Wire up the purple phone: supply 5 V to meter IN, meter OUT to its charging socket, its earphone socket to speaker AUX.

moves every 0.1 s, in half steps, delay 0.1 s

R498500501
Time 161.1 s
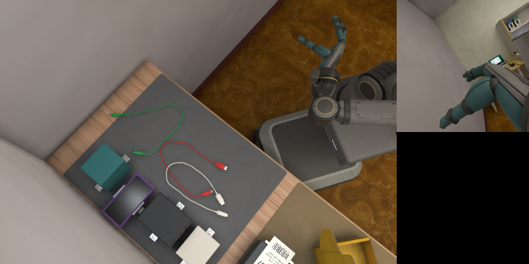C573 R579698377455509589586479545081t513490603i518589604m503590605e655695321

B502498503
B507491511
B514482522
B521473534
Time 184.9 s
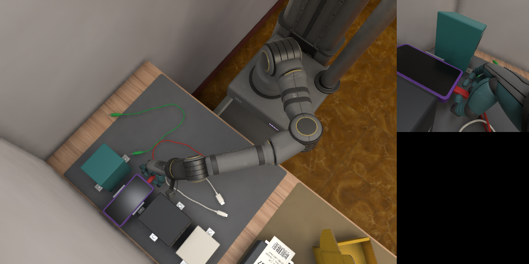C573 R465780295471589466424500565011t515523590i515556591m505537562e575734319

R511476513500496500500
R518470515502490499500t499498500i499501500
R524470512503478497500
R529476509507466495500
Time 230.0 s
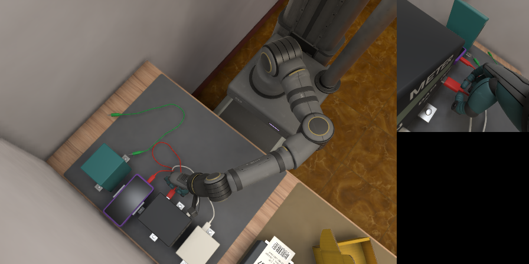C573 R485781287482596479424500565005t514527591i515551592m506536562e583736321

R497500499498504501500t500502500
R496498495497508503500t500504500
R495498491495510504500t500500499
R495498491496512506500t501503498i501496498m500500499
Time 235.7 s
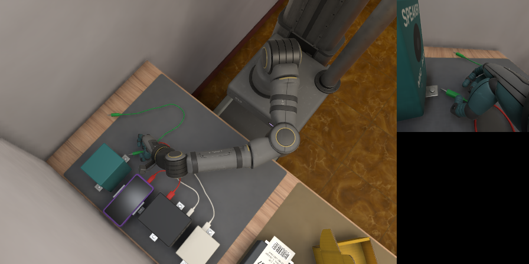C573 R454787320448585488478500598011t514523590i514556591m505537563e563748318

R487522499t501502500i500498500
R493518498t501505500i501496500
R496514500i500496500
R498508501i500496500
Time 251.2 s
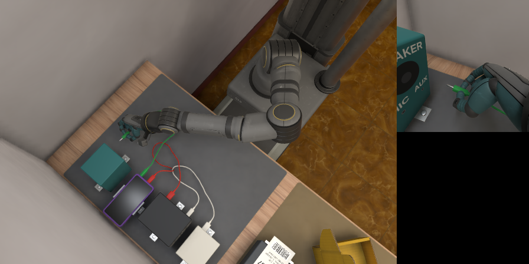C573 R445778329463585462429500570000t515531590i516548592m506537553e558721322

hold
hold
hold
hold
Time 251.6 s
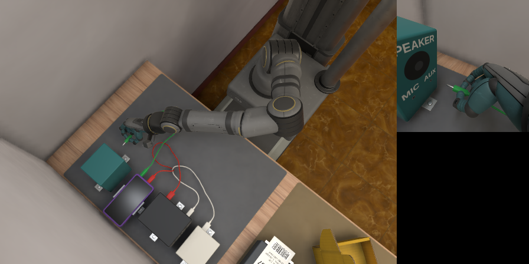C573 R446779327466585460424500565000t515531590i516548592m506537553e558715325

R497500499
R492502490501504497500
R486506480501506497500
R481510473503508497500t502513493i503486490m500501499
R478510470504508499500
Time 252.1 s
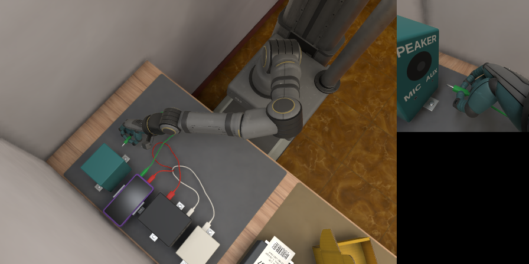C573 R445779326466585460424500566000t515531590i516548592m506537553e557717324

R480508475502506499500
R484504480
R490500489
hold
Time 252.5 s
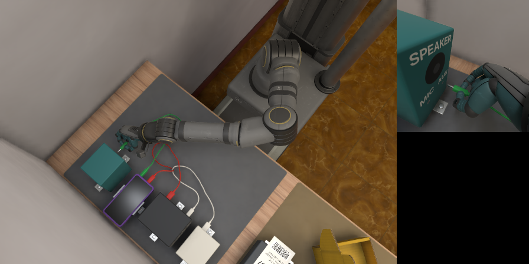C573 R443781322465586463427500568000t515531590i515548592m506538553e556724322

hold
hold
R497498499
R495498498
R494498496
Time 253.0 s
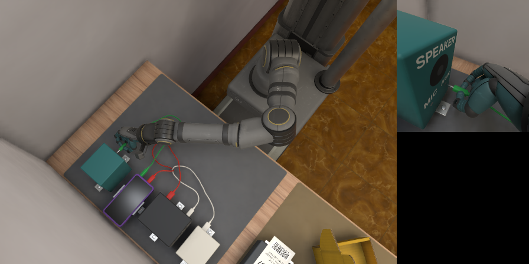C573 R442781321465586462427500568000t515531590i515548592m506538552e556725321

R493498494
R493498494
R493498494
R494500496
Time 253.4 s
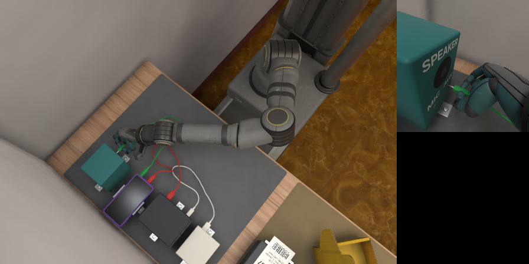C573 R441780320465586462427500568000t515531590i515548592m506538552e555726321

hold
hold
hold
R497500497500502500500t503517491i504483487
R495500493500504500500t503518490i504482486
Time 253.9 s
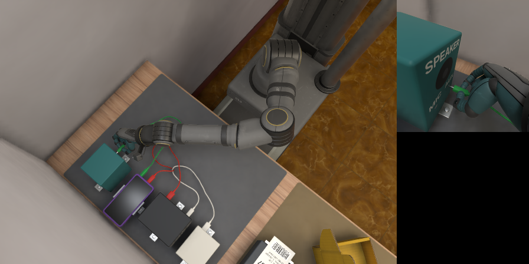C573 R441780320465586462427500568000t515531590i515548592m506538552e555726321

R493500492500506500500t504519489i505481485
R491500488500508500500
R490500489
R490500489500506500500
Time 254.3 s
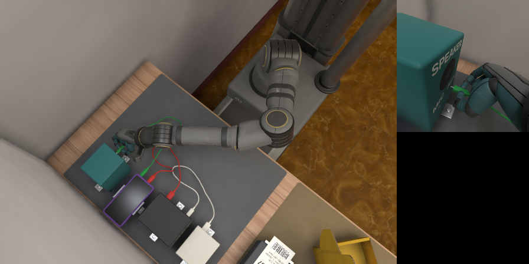C573 R440780319464586463428500570000t515531590i515548592m506538552e554728321

R487500488
R486500486500504500500
R486502484499504498500
R487502488
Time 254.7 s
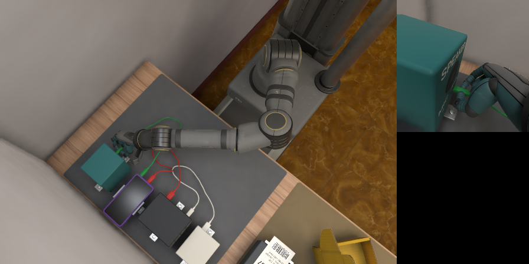C573 R439780317463586464431500572000t514531590i515548592m506538552e554730320

R489502487500502500500
hold
hold
R490500491500500500500
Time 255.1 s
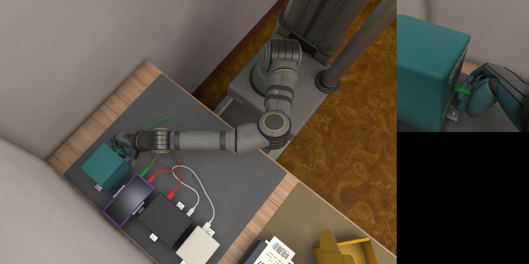C573 R438780317463586465432500573000t513531589i515548592m506538552e553732320

hold
hold
hold
R497500497500494500500
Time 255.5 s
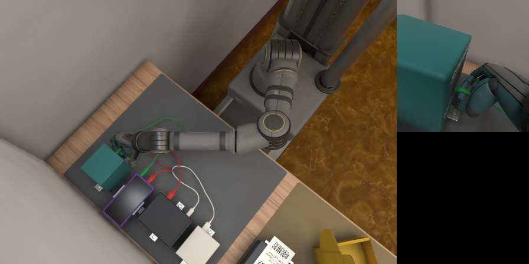C573 R438780317463586465432500573000t512531590i515548592m506538552e553732320

R501498502500490500500
hold
hold
hold
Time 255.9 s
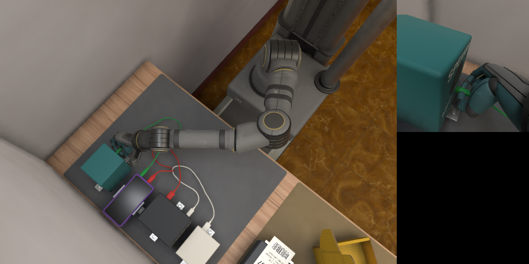C573 R438780317464586464429500571000t513531590i515548592m506538552e553730321

hold
hold
hold
Rt505518490i504482486
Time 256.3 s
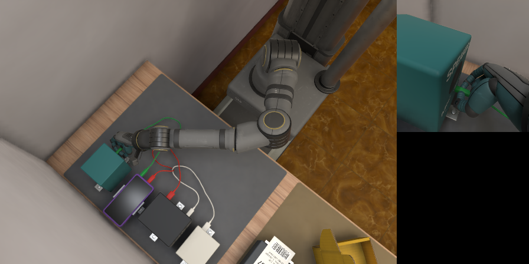C573 R439780317464586464429500570000t514531590i515548592m506538552e553729321

Rt502509496i502490494
Rt500499500i500499500
Ri500501500
R498500501t500498500i500502500
Rt500498500i500502500
Rt500497500i499503500
Rt500495500i499505500m500499504
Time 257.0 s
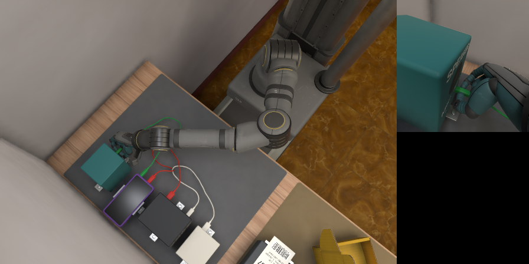C573 R438780317464586463429500570003t514528590i515550592m506538552e553729321

Rt501497500m500498506
Ri500502499m500498506
Rm500500506
hold
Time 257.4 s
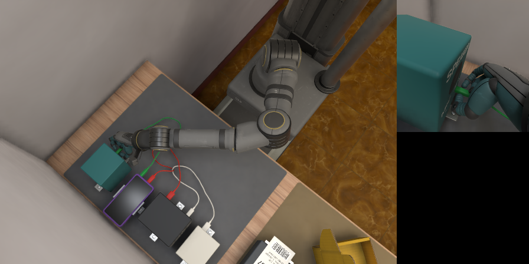C573 R438780317464586464429500570008t514525590i514555592m506536558e553729321

hold
Rm500500502
R500498500
R503490503m499500502
R507482508
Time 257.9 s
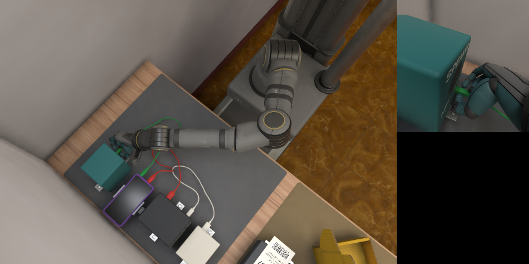C573 R438780317464586464429500570008t514525590i515554591m506536562e553729321

R514470516500496500500e518478502
R524464523500492500500
R533466526501480497500m500500499
R537472525503470497500t499496500i499504500
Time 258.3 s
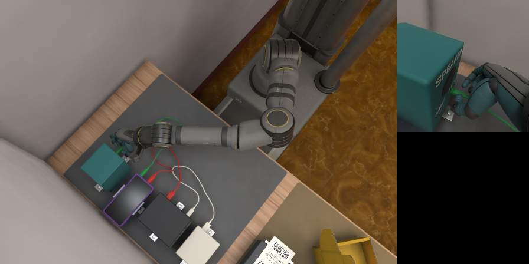C573 R440777318464586463428500570008t514525590i515554591m505537563e555726321

R538480522507460495500t499490500i499509500
R538486516507454495500t499489501i499510500
R537488514509450495500
R537488514507448495500t499496500
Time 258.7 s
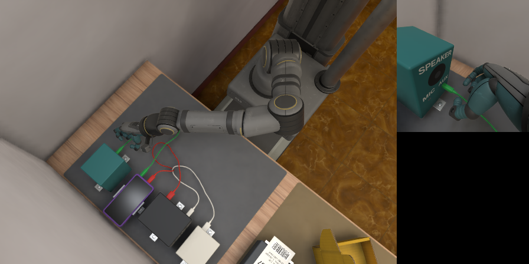C573 R447773322474587459416500555020t514517591i514562591m505537562e558712327

R540488515507448497500t500499499e486408584
R542488514504448499500e487418586
R547486517500448500500e490430587
R551484517494448502500e493438584
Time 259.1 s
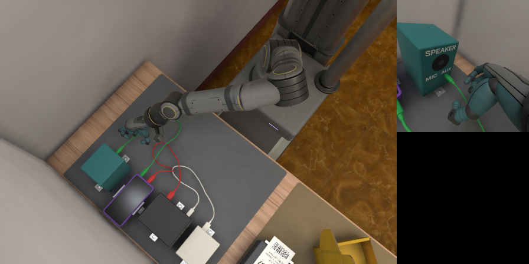C573 R453771324487589457405500530025t513513590i514565591m505537562e556696339

R554484520490448502500
R558484519485448501500
R559484521483450500500
R561484520480452499500
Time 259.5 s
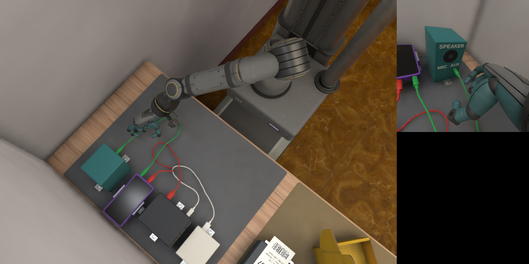C573 R461769326498588452400500506025t513513590i514565591m505537562e555687352

R561484520473458497500
R561484520467464493500
R561484520460472491500
R561484520457478488500
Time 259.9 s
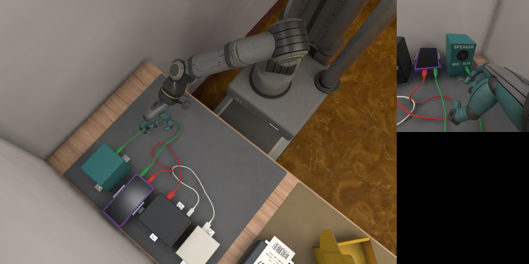C573 R473766330513580441402500478025t513513590i514565591m505537562e554683361

R556486518459484487500
R546488515466488489500
R529492510478492493500
hold
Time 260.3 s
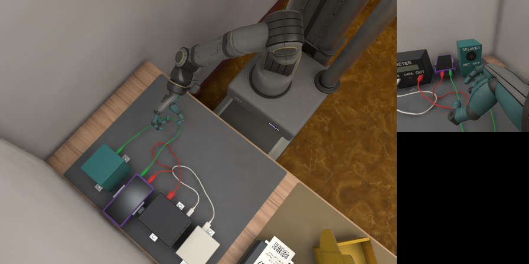C573 R482763332524564427405500468025t513513590i514565591m505537562e551682365

hold
R500500500499498498500
hold
hold
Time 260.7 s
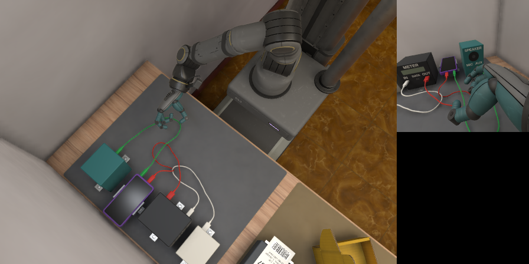C573 R484763333526560425406499467025t513513590i514565591m505537562e550682366

hold
hold
hold
hold
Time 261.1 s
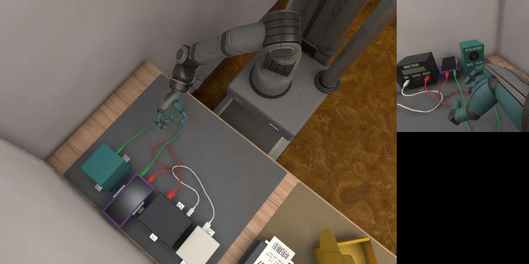C573 R484763333527560425406500466025t513513590i514565591m505537562e550682365

hold
hold
hold
hold
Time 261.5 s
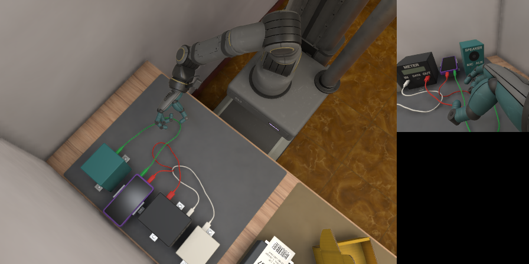C573 R484763333527560425406500466025t513513590i514565591m505537562e550682365

done
